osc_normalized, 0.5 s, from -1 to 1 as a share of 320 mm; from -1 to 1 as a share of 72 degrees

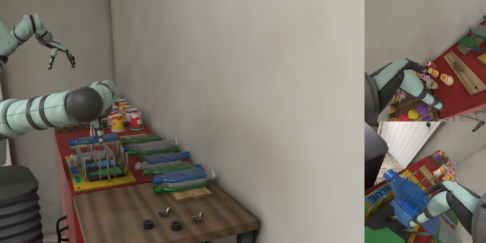R 400 -135 119, 0 0 -100, 20 98 0, 49, tips 13 -4 105, 13 77 105, 5 37 53. L 398 249 341, 0 0 -100, -100 0 0, 81, tips 13 10 103, 18 -89 104, 3 -90 105. Base. Camera -54 -1397 506, 52 82 -25, 84 -54 -2

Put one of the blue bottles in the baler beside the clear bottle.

[0.001, -0.003, -0.204, -0.001, 0.002, -0.007, 0.17, 0.000, 0.000, 0.000, 0.000, 0.000, 0.000, 0.000, 0.000, 0.000, -0.001, 0.000, 0.000, 0.000, 0.000, 0.000, -1.00, 0.000, 0.000, 0.000, 0.000, 0.000, 0.000, 0.000, 0.000, 0.000, 0.000, 0.000, 0.000]
